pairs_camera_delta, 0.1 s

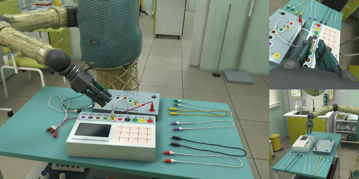R -122 37 954, 70 62 34, -2 49 -87, 19. Camera 664, 2 -88 -48

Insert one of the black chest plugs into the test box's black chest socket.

position x=-6 y=-11 z=+4 rotation rx=+0.6 ry=+3.2 rz=+14.6
